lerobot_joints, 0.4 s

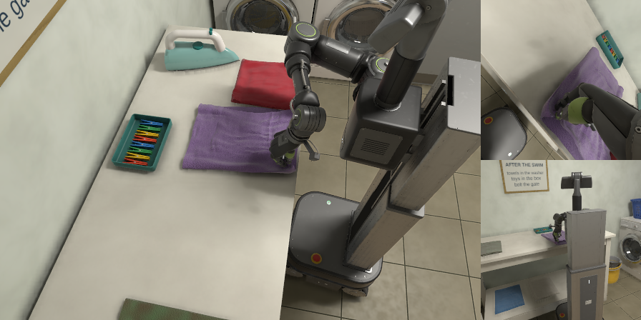R joints 100 16 94 127 -95 -97 95, 263 100 654, -31 -18 -93, 91 21 -34, 0, tips 16 49 111, 26 64 113, 3 56 114, -13 48 55, -26 46 51. Torso joints 686. Camera 191 685 1560, 20 -51 -84, -95 -32 -3
{"j1.pos": 99.6, "j2.pos": 15.5, "j3.pos": 94.3, "j4.pos": 127.2, "j5.pos": -94.6, "j6.pos": -97.3, "j7.pos": 94.9, "grip.pos": 0, "thumb_x.pos": 16.0, "thumb_y.pos": 49.1, "thumb_z.pos": 111.3, "index_x.pos": 25.6, "index_y.pos": 63.7, "index_z.pos": 112.7, "middle_x.pos": 3.1, "middle_y.pos": 56.4, "middle_z.pos": 113.6, "ring_x.pos": -12.6, "ring_y.pos": 48.1, "ring_z.pos": 54.9, "little_x.pos": -25.8, "little_y.pos": 46.0, "little_z.pos": 50.9, "t1.pos": 686.5}

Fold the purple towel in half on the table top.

{"j1.pos": 100.0, "j2.pos": 15.2, "j3.pos": 94.9, "j4.pos": 127.3, "j5.pos": -93.8, "j6.pos": -97.6, "j7.pos": 95.4, "grip.pos": 0, "thumb_x.pos": 17.0, "thumb_y.pos": 45.1, "thumb_z.pos": 111.3, "index_x.pos": 25.6, "index_y.pos": 69.7, "index_z.pos": 113.7, "middle_x.pos": 6.1, "middle_y.pos": 64.4, "middle_z.pos": 113.6, "ring_x.pos": -12.6, "ring_y.pos": 48.1, "ring_z.pos": 57.9, "little_x.pos": -25.8, "little_y.pos": 45.0, "little_z.pos": 52.9, "t1.pos": 686.5}
